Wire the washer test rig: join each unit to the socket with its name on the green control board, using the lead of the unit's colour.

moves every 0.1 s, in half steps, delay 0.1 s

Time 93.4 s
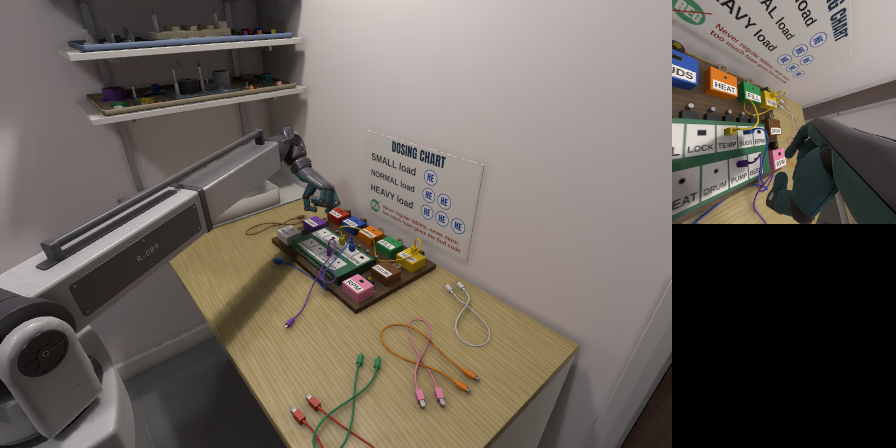C530 R487628488491591460597499477007t517529604i518567605m506536586r492532578l482532570e455583487

hold
B501504500
B505516500
B510531500
B514544500
B517552501
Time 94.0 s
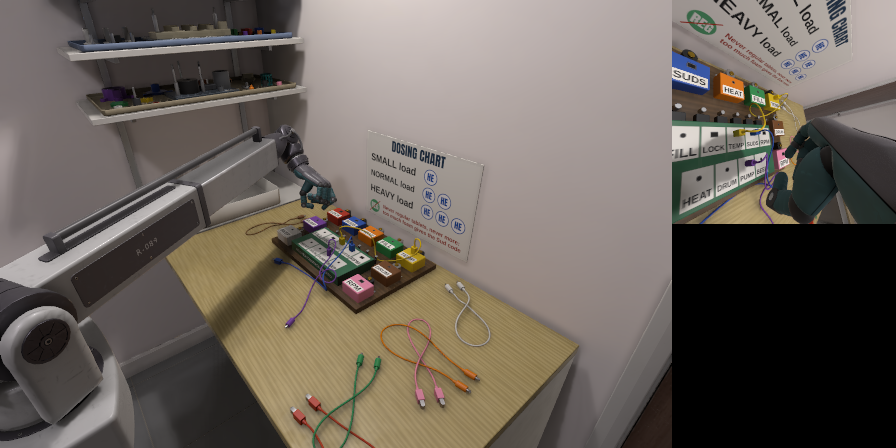C530 R483628495491592461597500477007t517529604i518567605m506536586r492532578l482532570e452583493

B517555501
B516552500
B514543500
B510530500
B505515500
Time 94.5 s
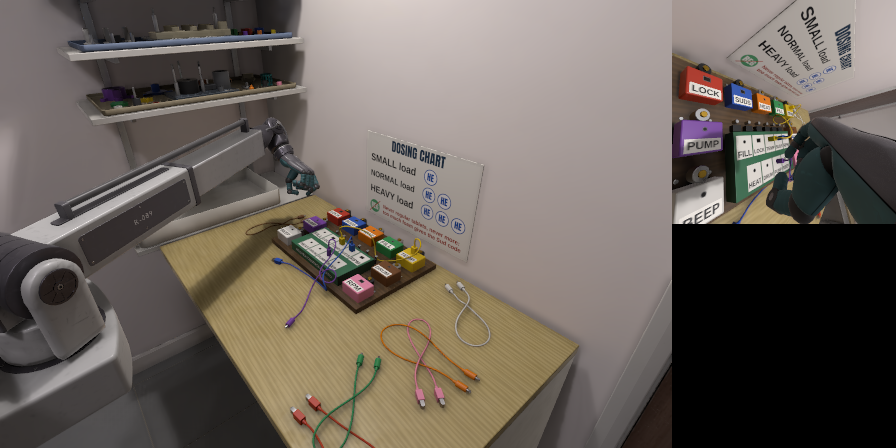C530 R470629520491591460597499477007t517529604i518567605m506536586r492532578l482532570e439583518

hold
hold
hold
hold
hold
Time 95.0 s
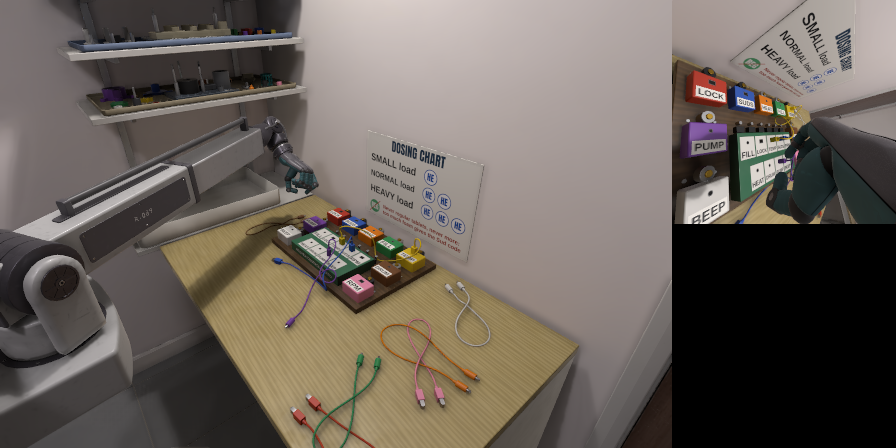C530 R470629521491591460597499477007t517529604i518567605m506536586r492532578l482532570e437583521

hold
hold
R501502494500496502500
R501504488502490502500
R503506478503482505500
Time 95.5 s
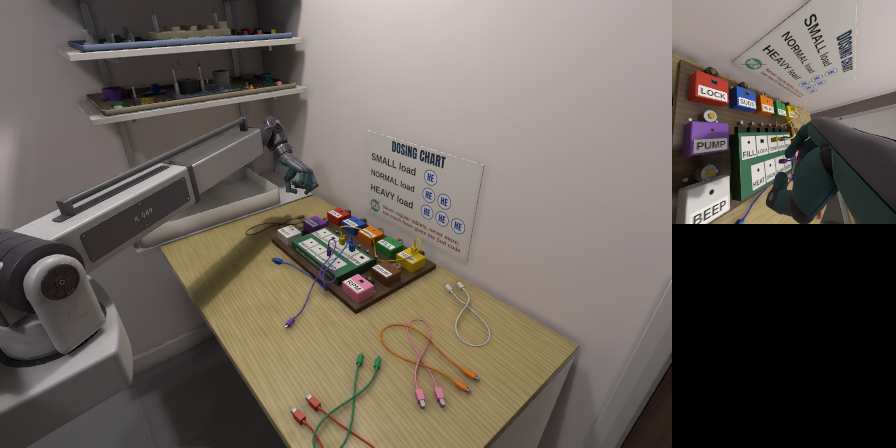C530 R470629521491591460598500479007t517529604i518567605m506536586r492532578l482532570e437583521

R503508468504474509500
R502512464504470511500
R503512462504468509500
R503512462504468509500
R503512462504468511500
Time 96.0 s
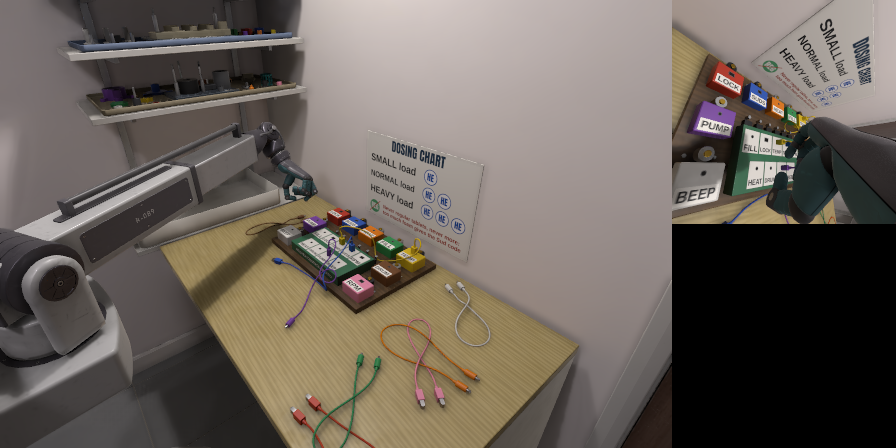C530 R470632513495592461600508504007t517529604i518567605m506536586r492532578l482532570e436583507

R503512462504468511500
R503512462504468509500
R503512460504468509500
R503512460504468511500
R503512460504468511500
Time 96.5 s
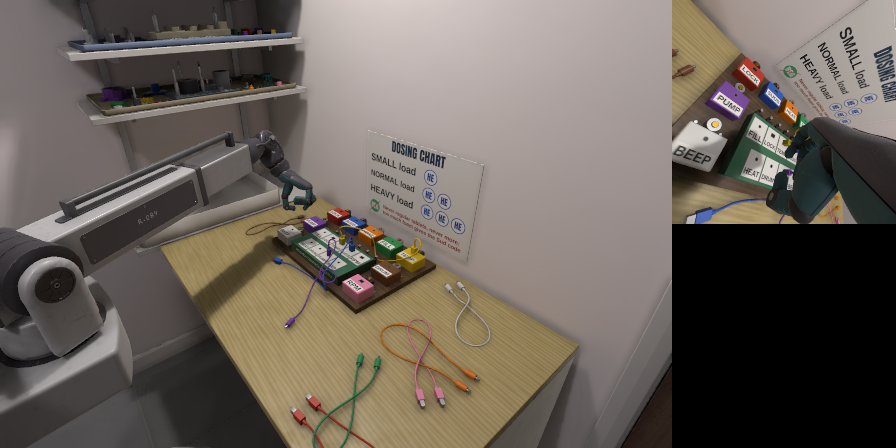C530 R470635503497593463593516533007t517529604i518567605m506536586r492532578l482532570e436584489

R505512462504468511500
R503512462504468509500
R505512462506468510500
R503514462506468512500
R505514462504468511500
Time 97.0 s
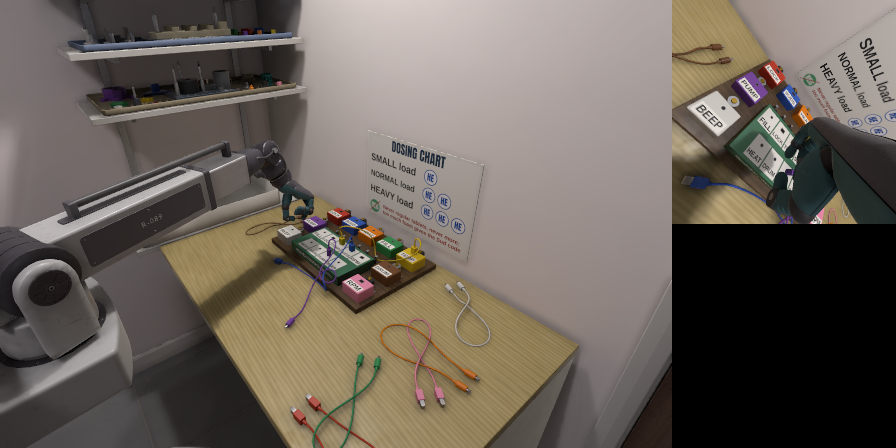C530 R470638493500594466577522560007t517529604i518567605m506536586r492532578l482532570e438585471

R505512462504468511500
R503512462504468511500
R503512462504470511500
R503512462504468509500
R505512462504468509500
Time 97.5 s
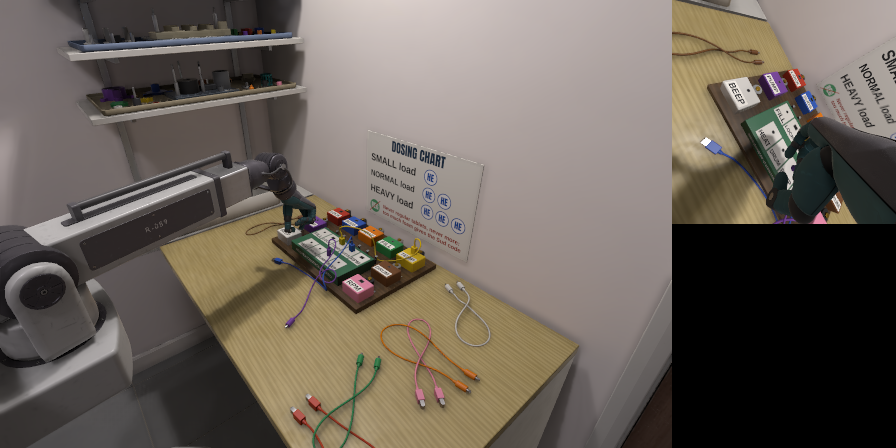C530 R470642483500595469554526580007t517529604i518567605m506536586r492532578l482532570e443587456

R505514460504468511500
R505514462504468511500
R503512462504468511500
R503512462504468511500
R505514462504468511500
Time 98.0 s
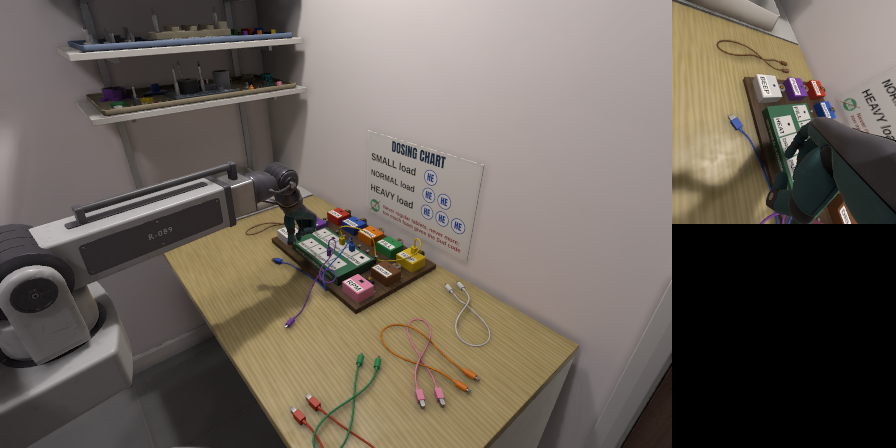C530 R470645473500596473526526593007t517529604i518567605m506536586r492532578l482532570e449589444

R505514462504468511500
R503514462504468511500
R503512462502468511500
R505512462502468511500
R505514460504468509500
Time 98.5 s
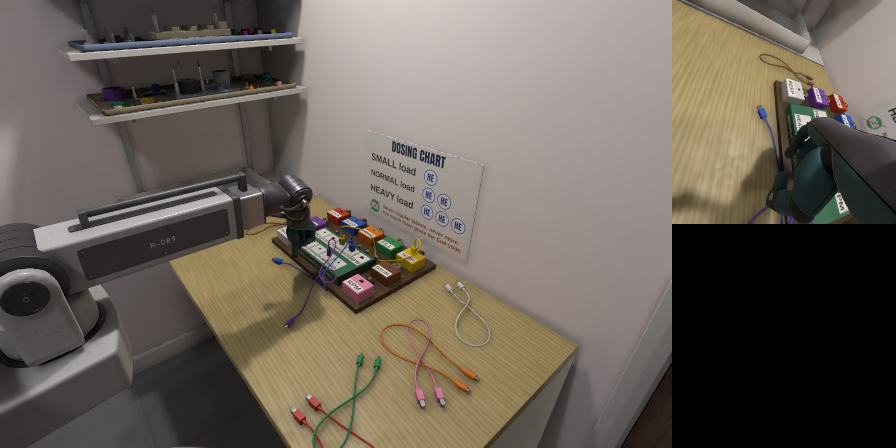C530 R471649463499597476495524597007t517529604i518567605m506536586r492532578l482532570e456592434

R503514460506468508500
R502514457507468504500
R502516453508468500500
R502516453509468498500
R502516453506468499500
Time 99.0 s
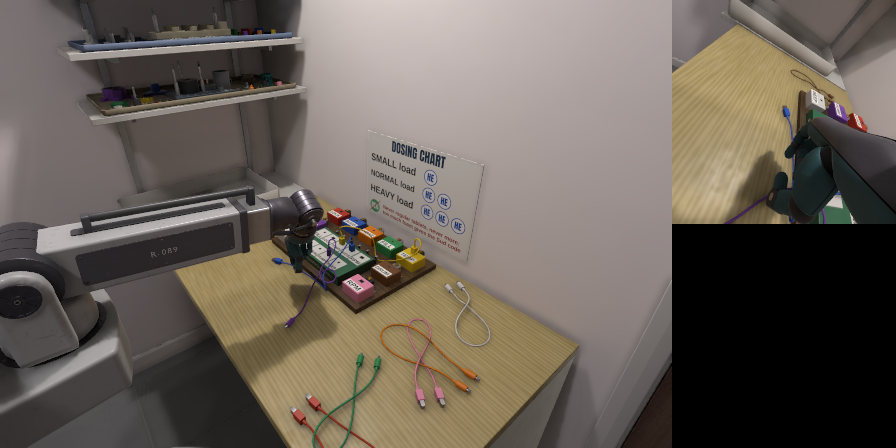C530 R471653452503598483467517593007t517529604i518567605m506536586r492532578l482532570e462596424

R504516456504468501500
R504514458501466504500
R503514462501466506500
R504514466498466510500
R505512468495468513500
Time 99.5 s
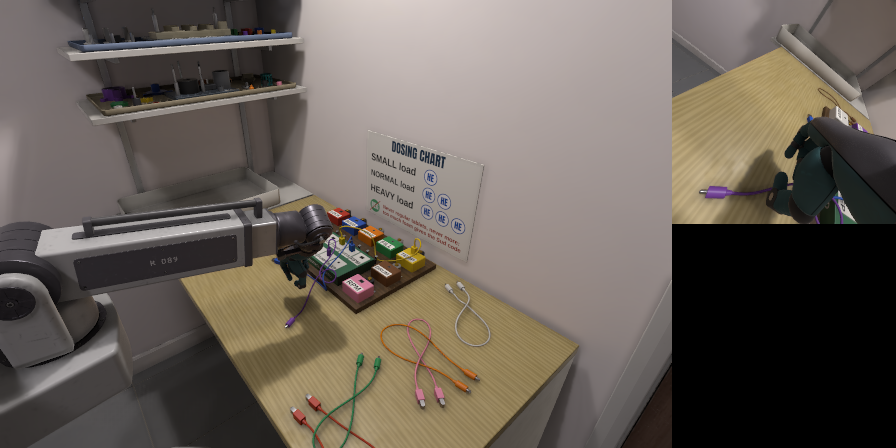C530 R471657441505599487440513579007t517529604i518567605m506536586r492532578l482532570e466600416

R505510470494468515500
R505510470496468516500
R504512472496468518500
R505514477496472518500
R504518482494478515500
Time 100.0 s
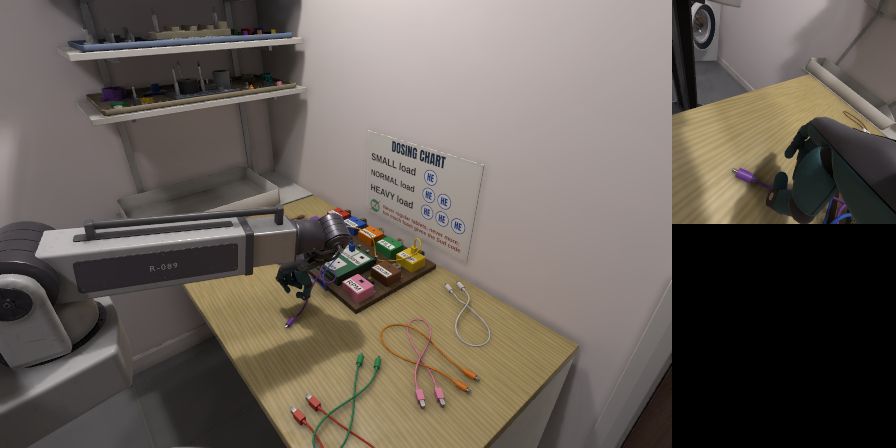C530 R471660433495599485418505557007t517529604i518567605m506536586r492532578l482532570e476605417

R505528489495484511500
R503536495496490507500
R500532498
R500522500500500500500
R500512500
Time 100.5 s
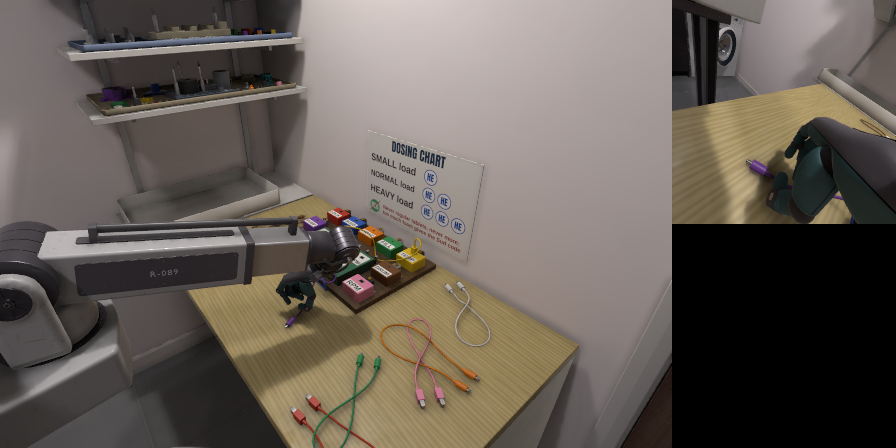C530 R471667430489598481413500549007t517529604i518567605m506536586r492532578l482532570e481613419

R502504500
hold
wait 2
R497506493
R493512484
R491520477
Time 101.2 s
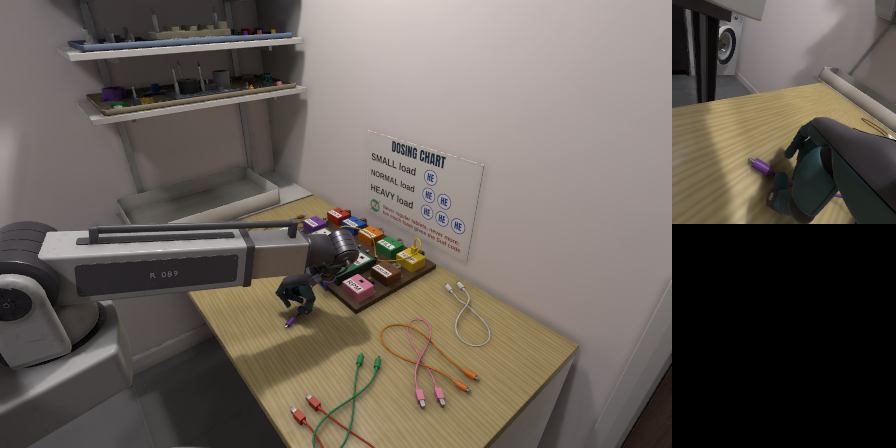C530 R471669429490598482413500549007t517529604i518567605m506536586r492532578l482532570e481615418

R489524475
R492526480
R496526489
R500520498
R502514500
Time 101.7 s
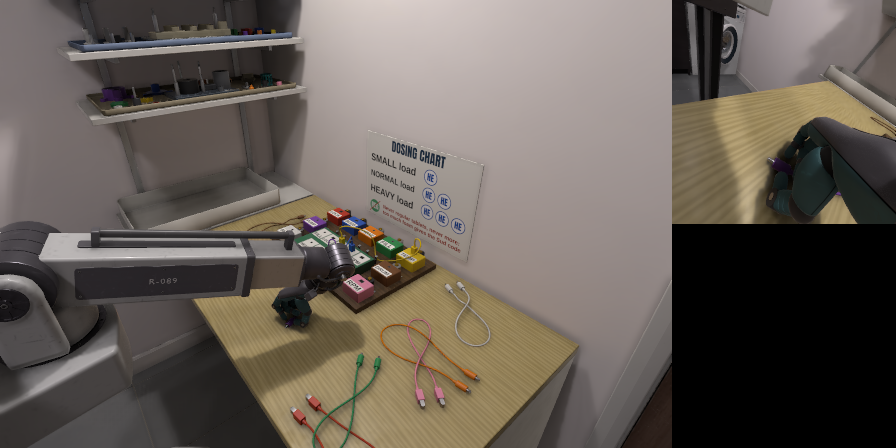C530 R469675425490598482413500549007t517529604i518567605m506536586r492532578l482532570e478620414

hold
R502504500
Rt500503500i500497500
Rt500505500i500496500
hold
Ri500496500
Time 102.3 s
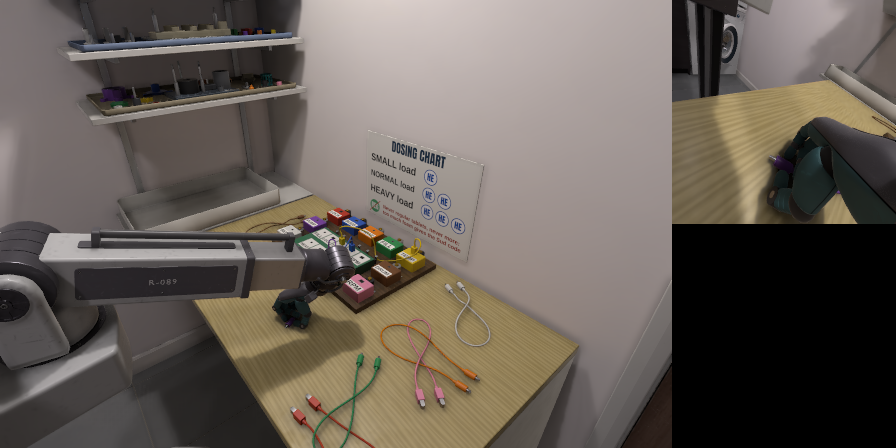C530 R469676425490598482413500549003t517532604i518564604m506536586r492532578l482532570e479621414

Ri500496499
Ri500496499
Rt500502500i501496499
Rt501502499i501496498l501500500
Rt501510495i502489494m500499496r500499496l501499497
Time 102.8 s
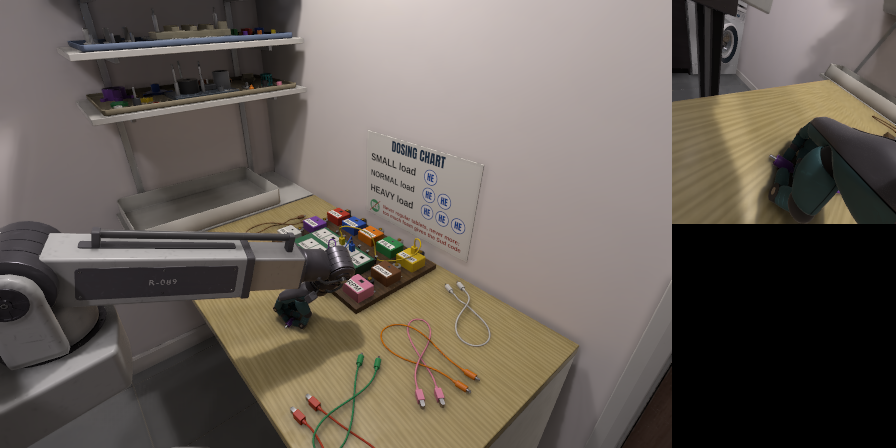C530 R469676425490598482413500549000t517535603i519560604m506536586r492532578l482532570e478621414

Rt503517490i504483488m500498496l502499496
R502500502t502519489i504482487m500498496r500499496
R502496502t502517491i504484490m500498496r500499496l502500496
R500488500t501513494i502489493m500498496r500499496l501499496
R500480500t501509496i502491496m501499496r500499496
